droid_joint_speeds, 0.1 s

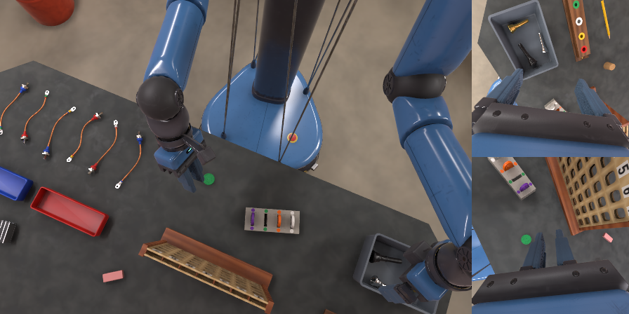R joints -6 -13 119 14 -76 112, 454 -125 156, 47 28 -84, 87 -32 38, 22. L joints 15 14 104 2 -105 -143, 540 327 209, 23 3 -97, 76 -63 16, 94. Torso joints 808. Camera 525 -10 855, -20 -5 -98, -24 97 0

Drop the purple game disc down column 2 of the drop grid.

[-0.33, 0.01, 0.00, -0.35, 0.06, -0.36, 0.77, 0.00, 0.00, 0.00, 0.00, 0.00, 0.00, 0.00, 0.000]
